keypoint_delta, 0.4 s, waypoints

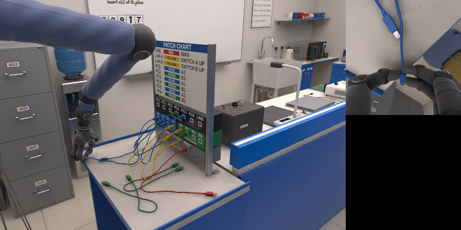R -472 649 1171, -18 97 14, -36 7 -93, 7, tips 0 -18 160, 15 8 159, -15 16 160. Base. Camera 1464, -1 34 94, 100 2 0

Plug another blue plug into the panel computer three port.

R503437485500500494503499508t500515490i500489494m500488494 B500500500
